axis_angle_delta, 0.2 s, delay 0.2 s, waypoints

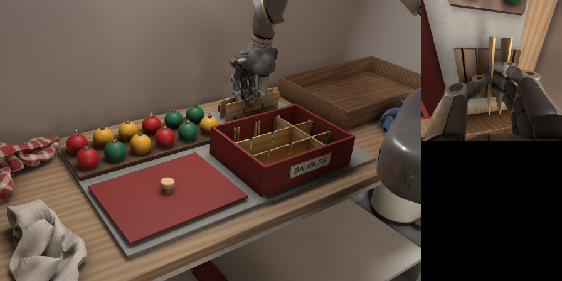R 616 -348 80, 16 -7 -98, 89 -43 17, 0, tips 0 -12 175, 30 9 177, 0 9 178, -30 9 178. Base. Camera 92 783 628, 44 -75 -49, -86 -52 3

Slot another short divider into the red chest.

position: 0.0 0.0 4.8; rotation: 0.19 0.26 0.95 0.3; thumb: 0.0 2.5 -1.4; index: 0.0 -1.4 -0.6; middle: 0.0 -1.4 -0.6; ring: 0.0 -1.4 -0.6
base: 0.0 0.0 0.1
